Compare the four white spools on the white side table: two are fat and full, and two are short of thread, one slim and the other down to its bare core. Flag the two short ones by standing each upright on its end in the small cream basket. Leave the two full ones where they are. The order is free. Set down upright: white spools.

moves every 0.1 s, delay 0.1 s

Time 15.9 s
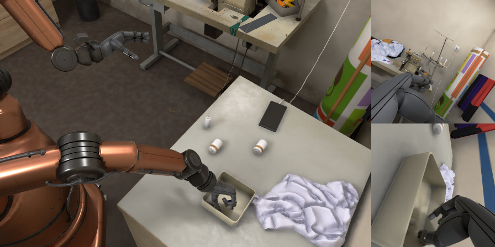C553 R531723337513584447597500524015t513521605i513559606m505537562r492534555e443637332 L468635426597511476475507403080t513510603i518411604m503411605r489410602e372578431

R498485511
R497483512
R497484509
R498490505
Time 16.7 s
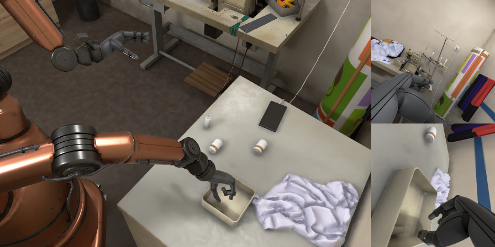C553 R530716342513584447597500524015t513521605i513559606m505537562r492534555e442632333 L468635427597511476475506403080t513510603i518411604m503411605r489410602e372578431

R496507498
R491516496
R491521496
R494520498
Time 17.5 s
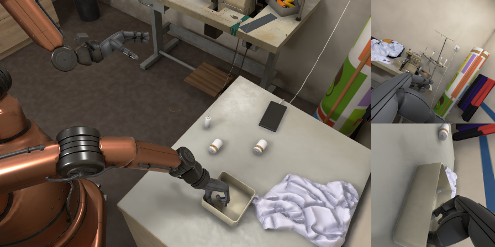C553 R527727341513584447597500523015t513521605i513559606m505537562r492534555e443637335 L468635427597511476475506403080t513510603i518411604m503411605r489410602e372578431

R502500502
R503498504
R504498506
R504499506
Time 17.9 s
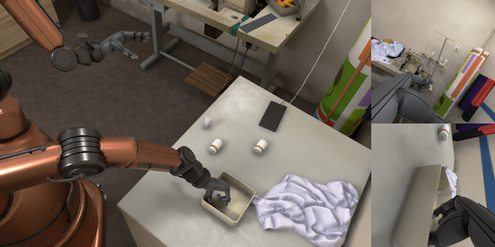C553 R528726342513584447597500524015t513521605i513559606m505537562r492534555e443638335 L468635427597511476475506403080t513510603i518411604m503411605r489410602e372578431

R504499505
R504498505
R504497506
R504498506
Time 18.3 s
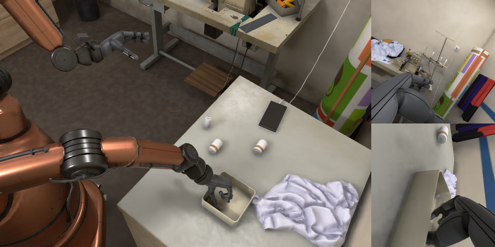C553 R530726345513584447597500523015t513521605i513559606m505537562r492534555e443640336 L468635427597511476475506403080t513510603i518411604m503411605r489410602e372578431

R504500505
R504500505
R504499506
R504497505
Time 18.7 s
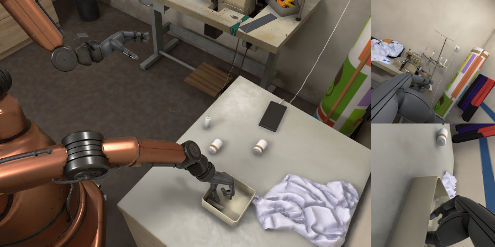C553 R532726347513584447597500523015t513521605i513559606m505537562r492534555e443644337 L468635427597511476475506403080t513510603i518411604m503411605r489410602e372578431

R502490503501494501500
R500480500502487502500
R496478497503483502500
R492484495504483502500
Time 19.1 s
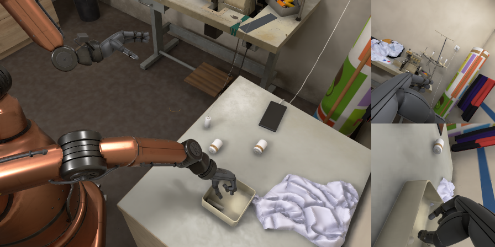C553 R532719348519586452592501539015t513521605i513559606m505537562r492534555e443635332 L468635426597511476475507403080t513510603i518411604m503411605r489410602e372578431

R490490494505482502500
R489493493505482503500
R487495493504482503500
R487496493504482503500
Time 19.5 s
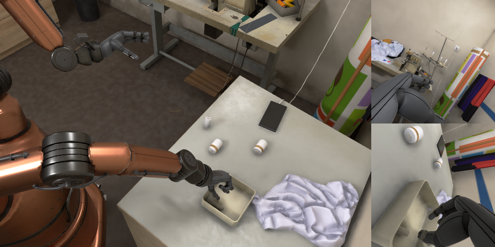C553 R528716346528589464578500562015t513521605i513559606m505537562r492534555e441625322 L468635427597511476475506403080t513510603i518411604m503411605r489410602e372578431

R491498495503488502500
R496499497501495501500
hold
hold
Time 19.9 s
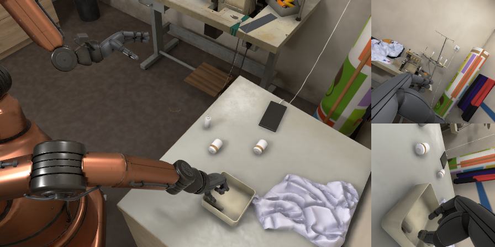C553 R525715345530591470571500571015t513521605i513559606m505537562r492534555e441623317 L468635426597511476475507403080t513510603i518411604m503411605r489410602e372578431

R501506500500508500500
R503513500500516500500
R502518500500519500500
R501519499500517499500
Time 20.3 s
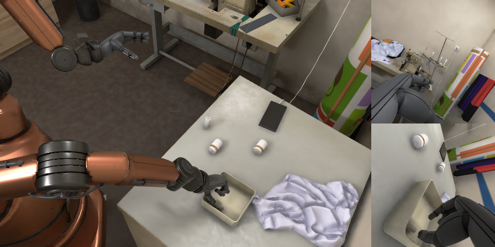C553 R526720345523591465583501556015t513521605i513559606m505537562r492534555e442627321 L468636427597511476475506403080t513510603i518411604m503411605r489410602e372578431

R501517498500510499500
R500515499500504500500
R500510500
R501505501
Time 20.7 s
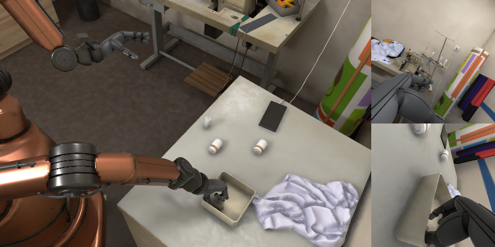C553 R526727344520591463588500548015t513521605i513559606m505537562r492534555e444633322 L468635427597511476475506403080t513510603i518411604m503411605r489410602e372578431

R503501504
R504498507
R505497508
R506497508
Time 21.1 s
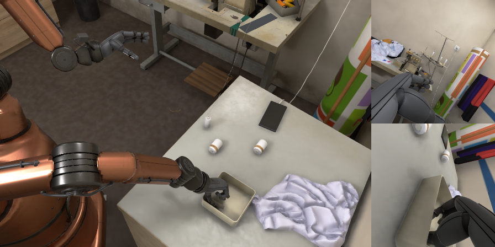C553 R528727346520590463588500548015t513521605i513559606m505537562r492534555e444634325 L468635427597511476475506403080t513510603i518411604m503411605r489410602e371578431

R505498507
R505497507
R505497507
R504499506
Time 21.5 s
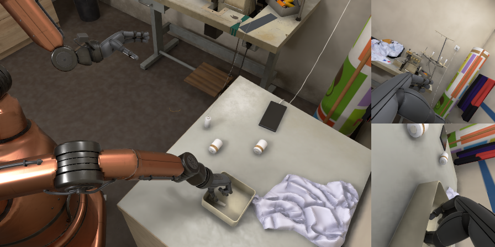C553 R530726349520591463588500548015t513521605i513559606m505537562r492534555e444636326 L468635427597511476475506403080t513510603i518411604m503411605r489410602e372578431

R505500506
R505500506
R504498505
R503495504500499500500
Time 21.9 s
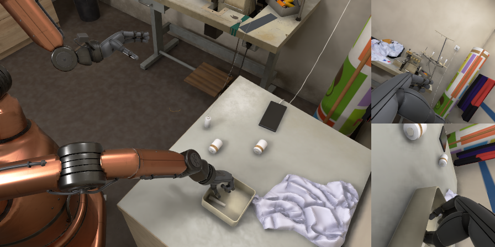C553 R532726352520591463588500548015t513521605i513559606m505537562r492534555e444639327 L468635427597511476475506403080t513510603i518411604m503411605r489410602e372578431

R500486501500493500500
R498477497500486500500
R494480491500482500500
R491488486500482500500
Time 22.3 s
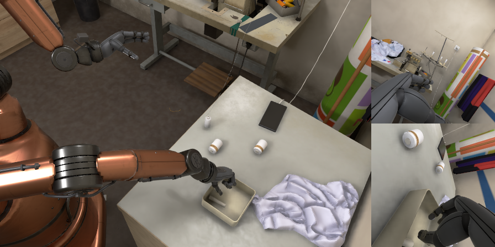C553 R532719352525590466580500560015t513521605i513559606m505537562r492534555e444635324 L468635427597511476475506403080t513510603i518411604m503411605r489410602e372578431

R489493484500482500500
R489496484500483500500
R493498490501489500500
hold
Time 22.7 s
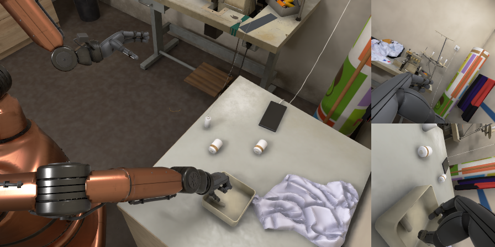C553 R528716345534590474562500579015t513521605i513559606m505537562r492534555e442629308 L468635426596511476475507403080t513510603i518411604m503411605r489410602e371578431

R499500500
hold
R500502500499500500500t500502500i500498500
R501512500495501498500t500506499i500493499m500500499e503503516
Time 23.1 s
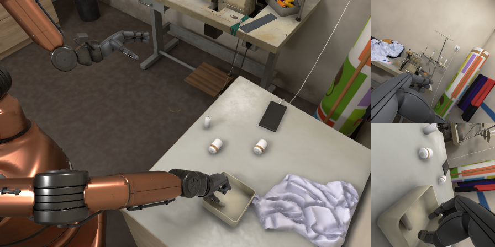C553 R528717345534590474561500579014t513521605i513558606m505537562r492534555e442630307 L468635426597511476475507403080t513510603i518411604m503411605r489410602e372578431

R503523499491501497500t500501500i500498500m499500500e505511521
R503523500493501498500t500506499i500494499m500500499e505516513
R502519498497501499500t499500500i500501500m500500501e504517501
R501514498e502513497
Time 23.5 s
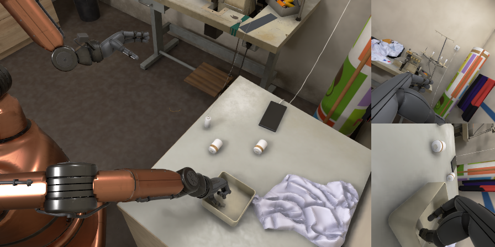C553 R529726344536587465562505578007t513525604i513553605m505537562r492534555e444635313 L468636427596511476475506403080t513510603i518411604m503411605r489410602e372578431

R500511499t500498500e502510499
R500506500
hold
hold
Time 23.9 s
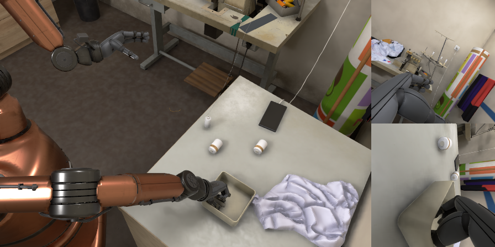C553 R529729344536587465562505578010t513524604i513555605m505537563r492534555e445638312 L468635427597511476475506403080t513510603i518411604m503411605r489410602e372578431

Rt500504500i500496500
hold
Ri500496500
Rt500504500i501495500
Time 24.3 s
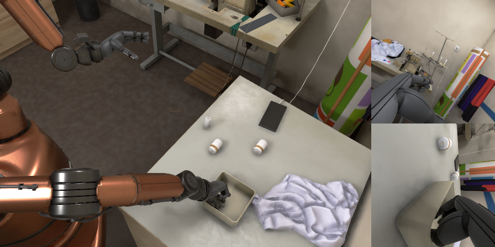C553 R529729344536587465562505578005t513527604i513552605m505537563r492534555e445638312 L468635427597511476475506403080t513510603i518411604m503411605r489410602e372578431

hold
Rt500504500i501494500
Rt500502499i500496498
Rt500507498i501491497m500500498r500500499
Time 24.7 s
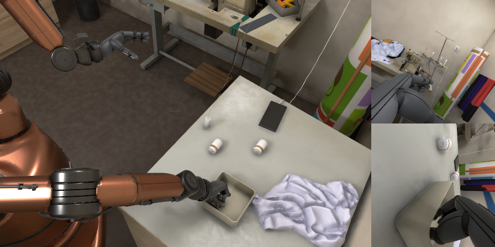C553 R529728344536587465562505578003t513528605i513550606m505537563r492534555e445638312 L468635427597511476475506403080t513510603i518411604m503411605r489410602e372578431

Rt501512496i502488495m500500497r500500497
Rt501509497i501493497
Rt501505499i501497499m500500497
Rm500500497r500500498
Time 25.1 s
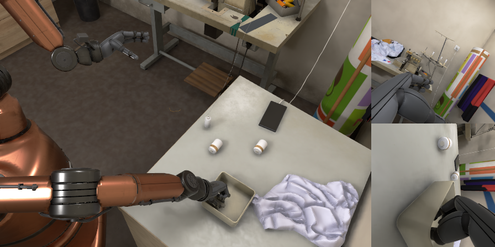C553 R529729344536587465562505578002t513529604i513549605m505537560r492534553e445638312 L468635427597511476475506403080t513510603i518411604m503411605r489410602e372578431

Ri501496499r500500498
Rm500500497r500500498
Rr500501498
hold
R500499500
R501488500500501500500
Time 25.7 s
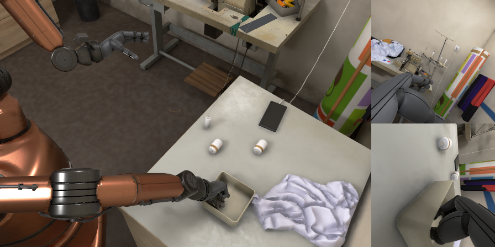C553 R529729344536587465562505578002t513529605i514549605m505537556r492535549e445638313 L468635427597511476475506403080t513510603i518411604m503411605r489410602e372578431

R502474500500503499500
R499463502500507499500
R493462502500510500500
R486473504500514500500
